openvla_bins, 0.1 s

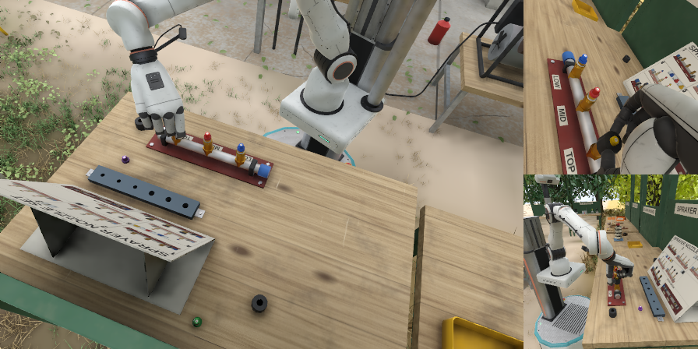R -248 -129 875, -9 54 83, 45 77 -45, 13, tips 24 41 154, 25 90 155, 9 61 101, -14 57 91, -30 56 82. Camera 767, 9 -55 -83

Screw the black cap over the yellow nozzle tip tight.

128 128 128 125 142 149 0 128 129 128 128 127 128 128 128 126 128 128 127 128 128 127
